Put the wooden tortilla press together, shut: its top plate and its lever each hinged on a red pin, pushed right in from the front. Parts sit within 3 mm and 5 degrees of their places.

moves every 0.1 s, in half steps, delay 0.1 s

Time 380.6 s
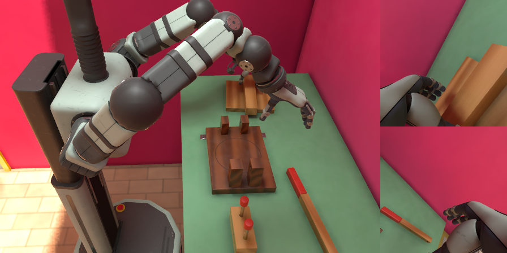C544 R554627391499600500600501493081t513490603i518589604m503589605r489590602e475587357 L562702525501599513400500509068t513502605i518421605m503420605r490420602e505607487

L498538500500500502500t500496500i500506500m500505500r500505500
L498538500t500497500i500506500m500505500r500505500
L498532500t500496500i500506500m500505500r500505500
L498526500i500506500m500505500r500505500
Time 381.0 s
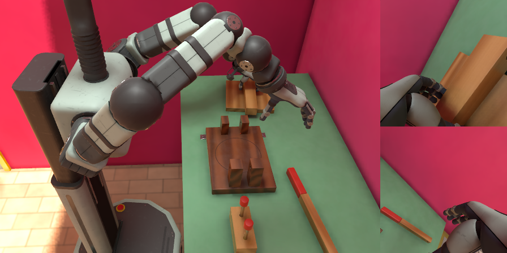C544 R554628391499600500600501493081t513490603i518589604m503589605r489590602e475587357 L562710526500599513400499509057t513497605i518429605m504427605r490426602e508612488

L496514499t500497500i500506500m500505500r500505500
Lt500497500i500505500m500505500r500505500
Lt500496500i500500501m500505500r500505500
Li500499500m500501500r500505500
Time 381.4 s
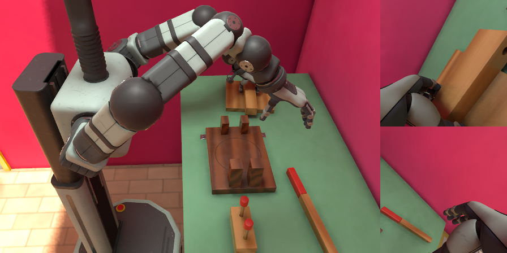C544 R554628391499600500600501493081t513490603i518589604m503589605r489590602e475587357 L562712526501599513400499509049t513493605i518432605m504432605r490432602e509613489

L496500499t500496500r499500500
Lt500496500m500499500r500499500
Lt500496500
Lt500495500
hold
Lt500495500
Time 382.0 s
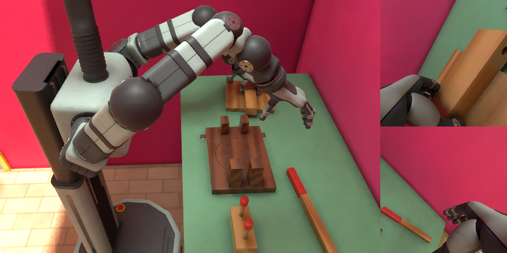C544 R554627391499600500600501493081t513490603i518589604m503589605r489590602e475587357 L562712526500599513400499509043t513486605i518430605m504430605r490431602e509613489

Lt500495499i500503500m500502499
Lt501482496i500511499m500506499r500503500
Lt502470491i500518497m500510498r500505499
Lt503467488i499520496m500511497r500506499
Lt503466488i499521496m500513498
L498494500r500506500
L498476500i500521496
L498456500t503466487m500512497
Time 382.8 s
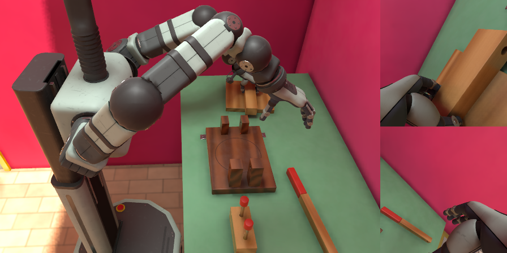C544 R554628391499600500600501493081t513490603i518589604m503589605r489590602e475587357 L562711526500599513400499509039t514484605i517433605m503433606r489433602e508612489

L498444498e486472486
L497446495
L497462495
L498482498
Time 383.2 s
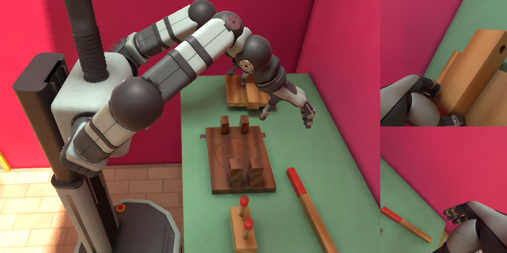C544 R554627391499600500600501493081t513490603i518589604m503589605r489590602e475587357 L562702525500599513400499509039t515484605i518433605m503433606r489433602e505607487

hold
Lt500466487m501511497r501506499
L498492498
L498484488500510500500
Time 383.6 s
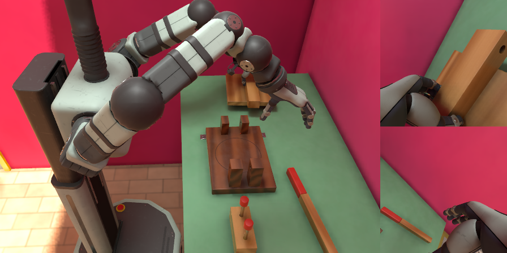C544 R554628391499600500600501493081t513490603i518589604m503589605r489590602e475587357 L562702526500599513400499509039t514484605i518433605m503433606r490433602e505607487

L495474477500522500500
L496466469500532500500
L497464465498536500500
L497462463498540500500
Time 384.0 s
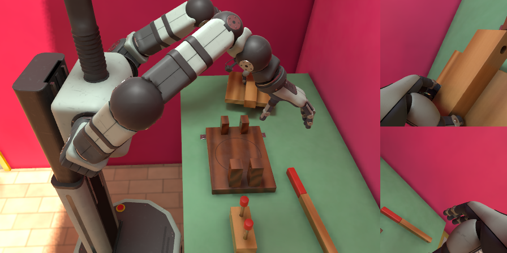C544 R554627391499600500600501493081t513490603i518589604m503589605r489590602e475587357 L562697520503599512404499529039t514484605i518433605m504433605r490433602e504604488

L495462463500540500500
L495462463500540500500
L496464461500540502500
L495464463498540500500
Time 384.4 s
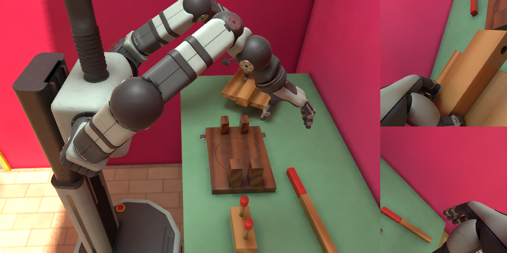C544 R554628391499600500600501493081t513490603i518589604m503589605r489590602e475587357 L562690512506599511417498556039t514484605i518433605m504433605r490433602e502602489

L495466463498538500500
L493468465498538500500
L491470462500540500500
L489474462500540500500
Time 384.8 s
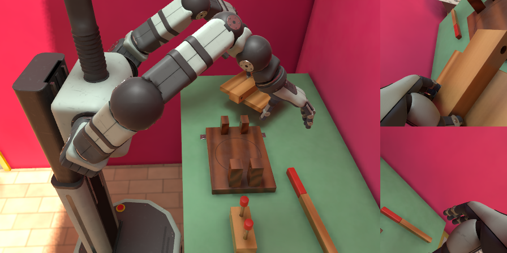C544 R554628391499600500600501493081t513490603i518589604m503589605r489590602e475587357 L561685505509599508437499578039t514484605i518433605m504433605r490433602e501601491

L487480462500538500500t499466487e502502514
L487486464500538500500e501502520
L485488461500540500500e499500522
L484490461500540500500e499502520
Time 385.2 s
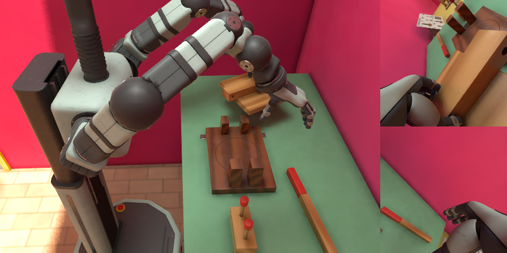C544 R554628391499600500600501493081t513490603i518589604m503589605r489590602e475587357 L560682497511599506462499593039t513485605i518433605m504433605r490433602e501600494

L483492463500538500500e499502520
L483492463500538500500e501506518
L483492463500540500500e503508519
L483492463500540500500e506510515
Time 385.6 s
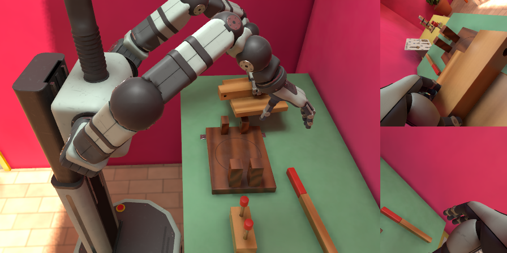C544 R554628391499600500600501493081t513490603i518589604m503589605r489590602e475587357 L557682489512599502491499600039t513485605i518433605m504433605r490433602e500600497

L483492463498538500500e506510515
L481492463498538500500e506510513
L481492463500540500500e506512511
L483492465500540500500e509516505
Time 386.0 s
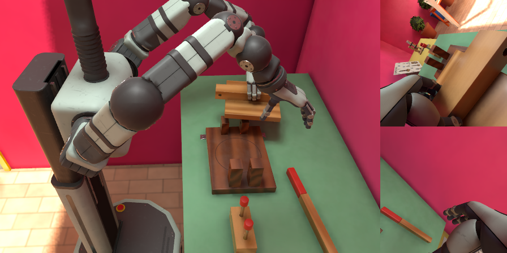C544 R554628391499600500600501493081t513490603i518589604m503589605r489590602e475587357 L554681482512599498520499598039t512485605i518433605m504433605r490433602e501602499

L481494465500538500500e512516502
L481494465500538500500e510514503
L481494463500540500500e512518502
L481492465500540500500e512518502
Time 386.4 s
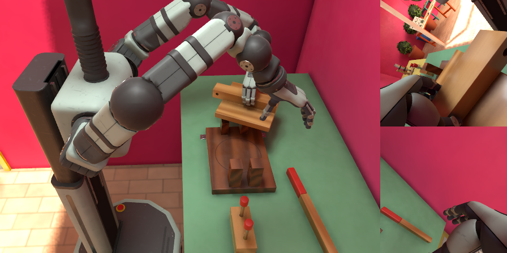C544 R554628391499600500600501493081t513490603i518589604m503589605r489590602e475587357 L551681474511599495547499588039t512485605i518433605m504433605r490433602e503604499

L481494465500538500500t502465487r500506499e512518500
L481492467500538500500e513520496
L481494467500540500500e513522494
L479494467500540500500e513518494
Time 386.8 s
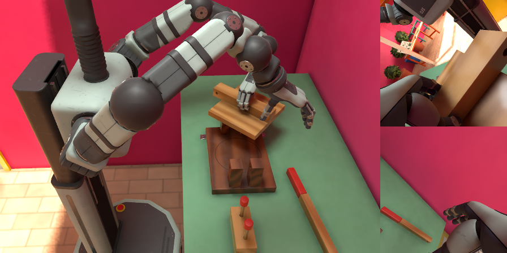C544 R554628391499600500600501493081t513490603i518589604m503589605r489590602e475587357 L547680467509599492571499571039t513485605i518433605m504433605r490433602e505607497

L479494467500538500500e512520490
L479494467500538500500e514522486
L481494467500540498500e513520484
L480496469500540498500e509514481
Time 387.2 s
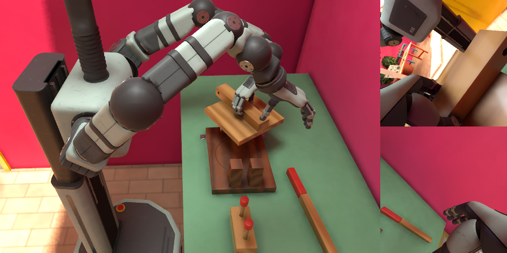C544 R554627391499600500600501493081t513490603i518589604m503589605r489590602e475587357 L544680460507599490588498547039t513485605i518433605m504433605r489433602e507610493

L481498467502538498500e505510477
L482500461503538496500
L482504457501538492500
L487508452502538488500
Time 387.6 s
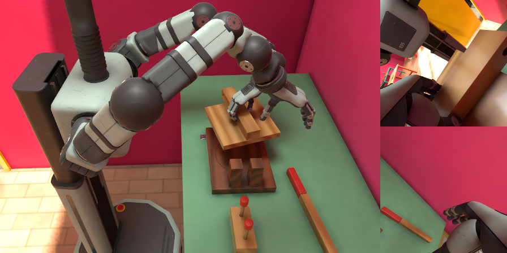C544 R554628391499600500600501493081t513490603i518589604m503589605r489590602e475587357 L541681452508599489598495521039t513485605i518433605m504433605r489433602e508611485

L489510452502534486500e494498434
L490510460501526490500e491500448
L492504473501518492500e495502465
L494500487501510496500e498504486
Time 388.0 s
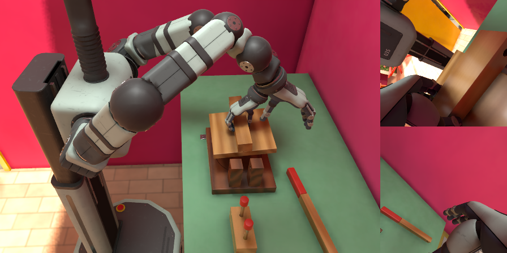C544 R554628391499600500600501493081t513490603i518589604m503589605r489590602e475587357 L540684443513598488599487500039t513485605i518433605m504433605r489433602e506610473

hold
hold
hold
hold
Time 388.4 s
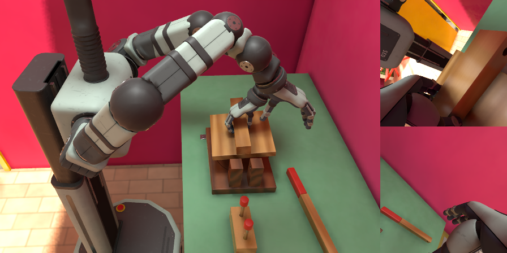C544 R554628391499600500600501493081t513490603i518589604m503589605r489590602e475587357 L540684442513598488599487499039t513485605i518433605m504433605r489433602e506610473

Lt503465487
hold
L495494503
hold
L493496503
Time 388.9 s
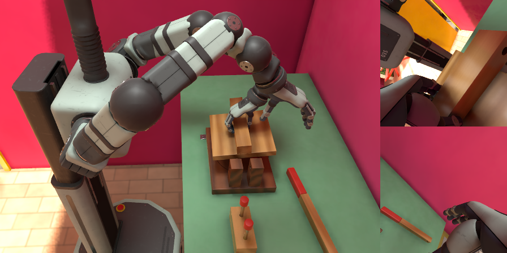C544 R554628391499600500600501493081t513490603i518589604m503589605r489590602e475587357 L540684443513598488599487499039t514485605i518433605m504433605r489433602e506610473

hold
L496496501500500498500
L496496497
L498500490498498498500
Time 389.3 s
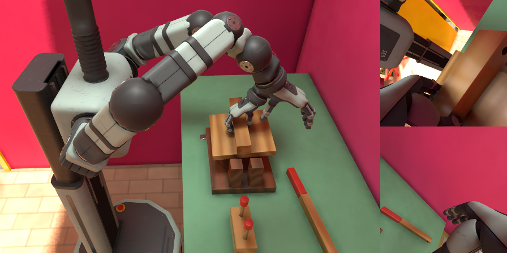C544 R554628391499600500600501493081t513490603i518589604m503589605r489590602e475587357 L540684443514598488599486499039t514485605i518433605m504433605r489433602e505609472

L498504486498496498500
L498504486
L498508490500498498500
L497518495
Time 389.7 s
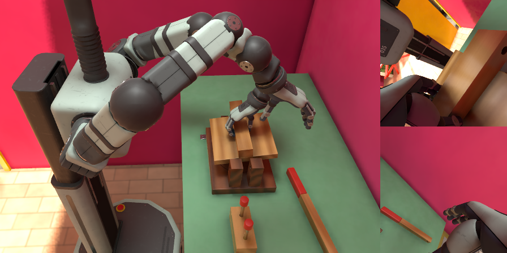C544 R554628391499600500600501493081t513490603i518589604m503589605r489590602e475587357 L541686439515598488599485501039t514485605i518433605m504433605r489433602e505611470

L496526501
L496528501
L496520501
hold
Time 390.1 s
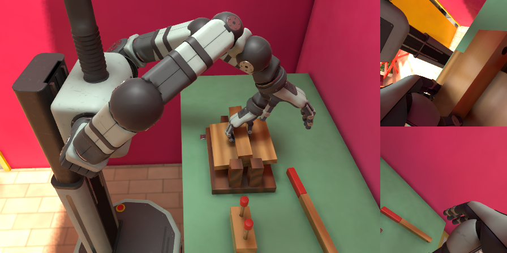C544 R554628391499600500600501493081t513490603i518589604m503589605r489590602e475587357 L541693439515598488599485501039t514485605i518433605m504433605r490433602e506614467

hold
hold
L495500503
L495504503
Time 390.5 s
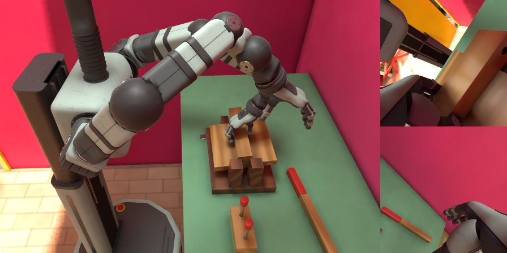C544 R554628391499600500600501493081t513490603i518589604m503589605r489590602e475587357 L541693439515598488599485501039t514485605i518433605m504433605r489433602e506614467

L495506503
L495504503
L492500503
L488498502498500500500
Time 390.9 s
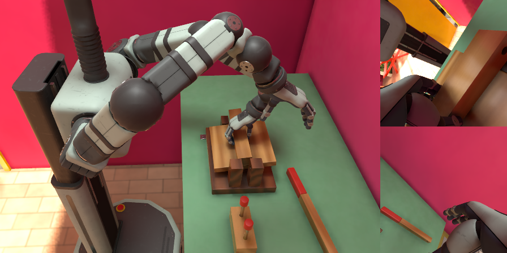C544 R554628391499600500600501493081t513490603i518589604m503589605r489590602e475587357 L540695440515598488599485501039t514485605i518433605m504433605r490433602e506614466

L490498501498500502500
L494500501499500504500e510510518
L498500502501500506500e513514524
L498502502
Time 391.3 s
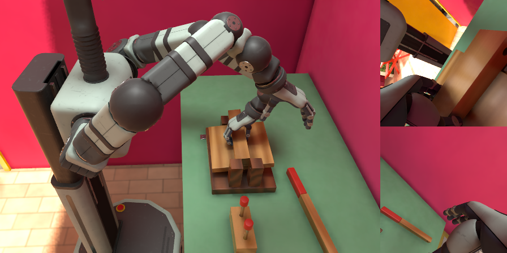C544 R554628391499600500600501493081t513490603i518589604m503589605r489590602e475587357 L540696439512598488599488501039t513485605i518433605m504433605r490433602e507615468

L500506502499500506500
L498512500499500510500t501465487
L500514500499500510500
L502516502499500510500
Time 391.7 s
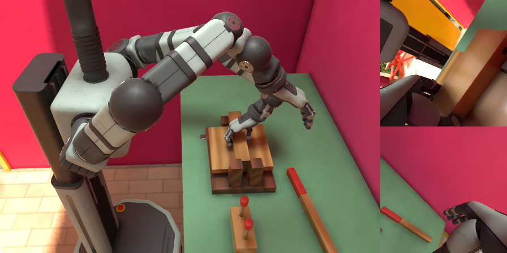C544 R554628391499600500600501493081t513490603i518589604m503589605r489590602e475587357 L540699439506599487600494501039t513485605i518433605m504433605r490433602e510621472

L500518502501500508500
L498518502
L496514499500500502500
L496508499
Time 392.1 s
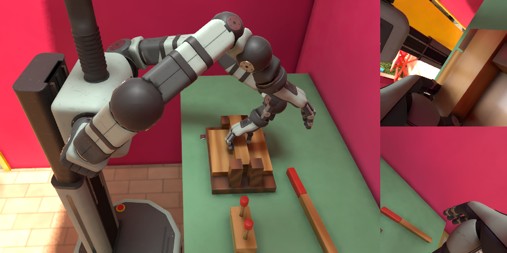C544 R554628391499600500600501493081t513490603i518589604m503589605r489590602e475587357 L541704439502599487600498501039t513485605i518433605m504433605r489433602e513628474

L496502501
hold
hold
R508522499502498500500t500503501i500497501m500497500r500497500e506506499 L496502501t500481496i499510499m500505499r500503500
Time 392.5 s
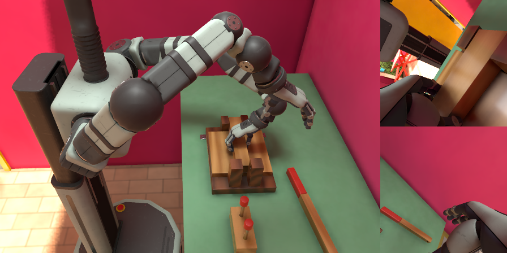C544 R554628391499600500600501493081t513490603i518589604m503589605r489590602e475587357 L541704439502599487600498501039t513485605i518433605m504433605r489433602e513628474

R523548497502496500500t500506501i500493501m500493500r500493500e515514492 Lt500499500i500500501m500501500r500501500
R533570493504494501500t500510501i500490501m500490500r500490500 Lt500501500i500499500m500499500r500499500
R542584492506492501500t500511500i500490500m500489500r500490500
R544592492506492501500t500511500i500490500m500489500r500490500 Lt500499500i500499500m500499500r500498500
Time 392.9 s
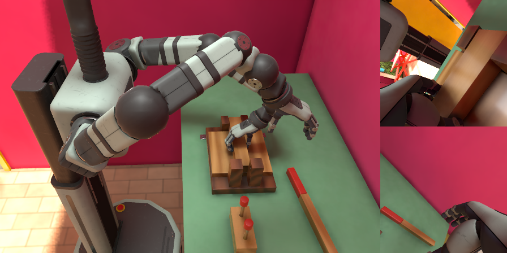C544 R561641390499600503600502497067t513500605i518578606m503579605r490580602e479592353 L541705440502599487600498501043t513488605i518432606m504432605r489432602e513629474

R544590492504492501500t500504500i500498500m500498500r500494500 Lt500500499i500499500m500499500r500498500
R541590494506492501500t501517500i500491500m500494500r500496500 Lt500504500i500495500m500495500r500495500
R539590494506492499500t500502500i500498500m500498500r500499500 Lt500510500i500492500m500491500r500492500
R540590492504492499500t500507500i500497500m500497500r500499500 Lt500512500i500490500m500490500r500490500
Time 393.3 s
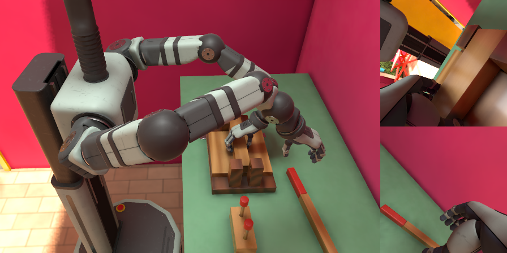C544 R571661388497600507600502503046t513512605i518570606m503572605r490573602e487602350 L541705439502599487600498501052t513491605i518427606m504427606r489427602e513629474

R540590492504492499500t499495500i500502500r500499500 L496494501t500511500i500490500m500490500r500489500
R539592494506492499500e539566498 L496476501t499508500i500492500m500492500r500491500
R539592494506492499500e538570502 L495454503500498500500i500496500m500496500r500496500
R538590491504494499500e535568507 L496440514500492500500i500500499
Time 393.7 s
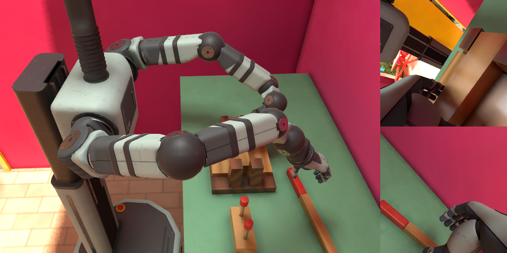C544 R580681386497599510600502509051t512508605i518572606m503572605r490572602e495615350 L541700439502599487600498501075t512503605i518415606m503416606r489416602e512625475

R537590493504494499500 L496438528502486502500i500502500m500501500r500502500
R535588495505492497500 L498448544503476505500i500502500m500502500
R533582495505494497500 L498462556505466505500i500501500
R525564496504496499500 L499468563505462505500
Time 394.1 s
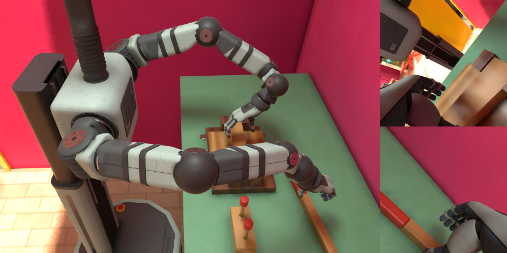C544 R588700385497599513599501514052t512508605i518572606m503572605r490572602e501629353 L541689448502599490598500519073t512504605i518418606m503418606r489417602e510616484

R517542496502496498500 L497470562505462505500
R506518499 L497470564505462505500
R500504500 L497468562505462505500
L495468562505462505500
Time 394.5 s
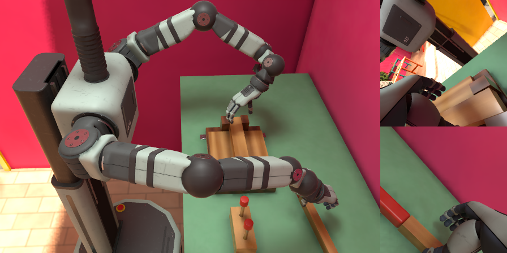C544 R591707384498599514599500516052t512508605i518572606m503572605r490572602e503634355 L541683461500600494589503545073t512504605i518418606m503418606r489417602e506609495

L497470562508462503500
L497470560508462503500
R496498499 L497470560506462503500
L495470562506462503500
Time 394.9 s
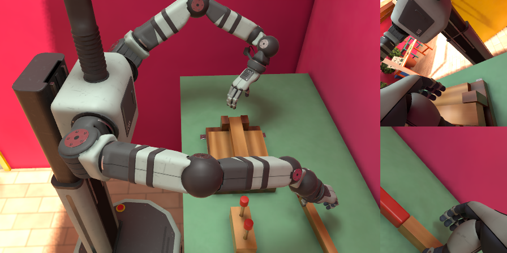C544 R590707384498599514599500516052t512508605i518572606m503572605r490572602e503634355 L541676474499600499573502569073t512504605i518418606m503418606r489417602e500603505

L495470562506462503500
L495470558505464505500
L496472556505466505500
L498478544504472503500
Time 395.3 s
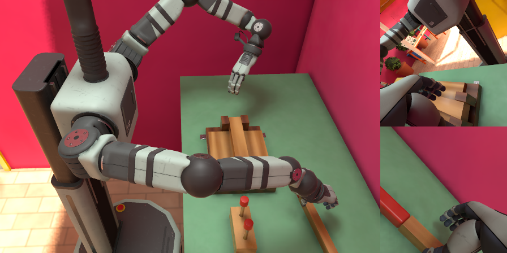C544 R590706384498599514599500516052t512508605i518572606m503572605r490572602e503634355 L541670487495600502551501586073t512504605i518418606m503418606r489417602e494599514

L498484530504480501500
L498492514
L497496504
L496500499500500500500
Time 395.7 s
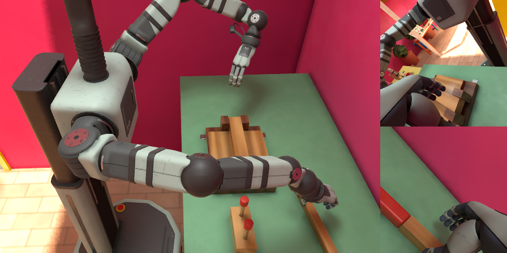C544 R590706384498599514599500516052t512508605i518572606m503572605r490572602e503634355 L541668492495600503543500590073t512504605i518418606m503418606r489417602e491598516

hold
hold
hold
R496496499 L498498498
R494496499
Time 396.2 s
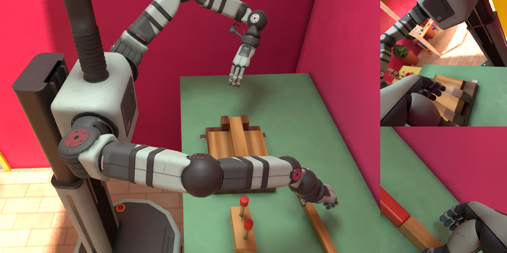C544 R590706385498599514599500516052t512508605i518572606m503572605r490572602e503634355 L541668492495600503543500590073t512504605i518418606m503418606r489417602e491598516

hold
hold
hold
R498516500502500500500t500502500i500498500m500496500r500497500
R498534498t500503500i500496500m500495500r500495500
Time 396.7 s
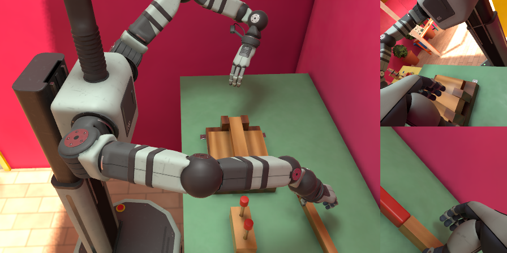C544 R590706385498599514599500516052t512508605i518572606m503571605r490572602e503634354 L541668492495600503543500590073t512504605i518418606m503418606r489417602e491598516

R498542498m500495500r500495500
R500538498t500503500i500496500m500495500r500495500
R498532498t500503500i500495500m500495500r500495500 L496498497
R496526497t500503500i500495500m500495500r500495500
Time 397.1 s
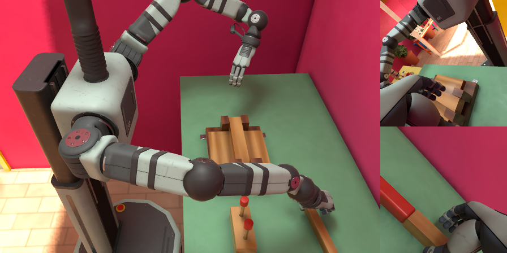C544 R590715384497599515599500516043t512511605i518567606m503565605r490566602e504640356 L541668492495600503543500590073t512504605i518418606m503418606r489417602e491598516

R496514499t500504500i500494500m500495500r500495500
Rt500505500i500494500m500495500r500495500
Rt500505500i500494500m500495500r500495500
Rt500506500i500494500m500495500r500495500
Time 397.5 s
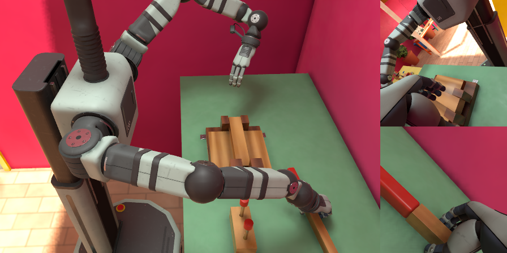C544 R590718384497599515599500516031t512516605i518560606m503559605r490560602e504641356 L541668491495600503543500590073t512504605i518418606m503418606r489417602e491598516

Rt500506500i500493500m500497500r500495500
Rt500506500i500493500m500501500r500495500
Rt500502499i500498499m500499499r500494500
Rt501510498i500495498m500497499r500498499
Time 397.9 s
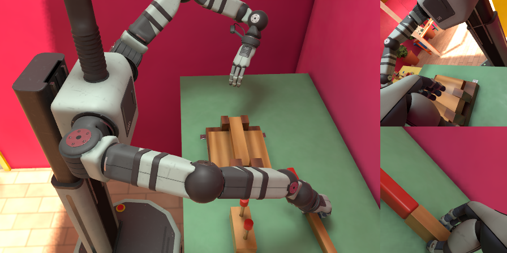C544 R590718384497599515599500516023t512520605i518554606m503556606r490555603e504641356 L541668491495600503543500590073t512504605i518418606m503418606r489417602e491598516

Rt502518495i500491497m500494499r500497499
Rt502523493i499489496m500494498r500496499
Rr500497499
R496496499i499488496m500494498r500496499
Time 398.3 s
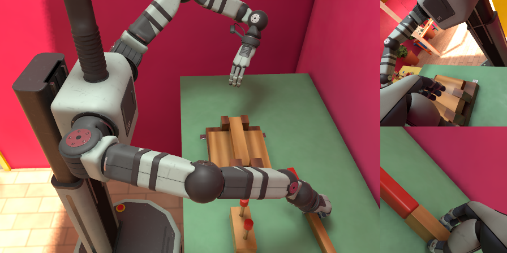C544 R590718384497599515599500516020t513521605i517553605m503554605r489554603e504641356 L541668491495600503543500590073t512504605i518418606m503418606r489417602e491598516

R496478499
R498458500
R498448500i500487496r501497499
R496454499
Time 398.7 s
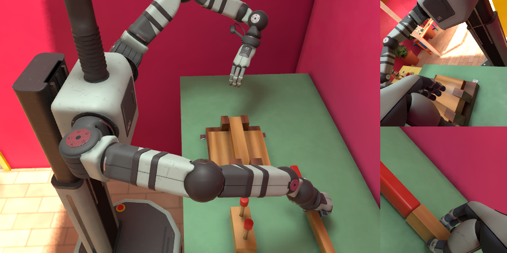C544 R591713384497599515599500516020t513521605i517554605m503554605r489553602e503636355 L541668491495600503543500590073t512504605i518418606m503418606r489417602e491598516

R496470497
R496488497
hold
Rt500521493
